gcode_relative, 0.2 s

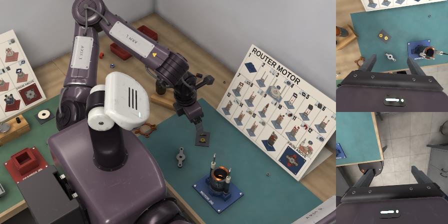R 368 -492 338, 0 0 -100, 0 -100 0, 110. L 420 140 200, 21 -4 -98, -17 -98 0, 89. Base. Camera -169 -537 1269, 38 53 -75, 81 -59 0

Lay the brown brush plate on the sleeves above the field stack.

T2 G91 G1 X-6.1 Y39.4 Z-29.0 A-0.1 B0.5 C-2.9 S106.3
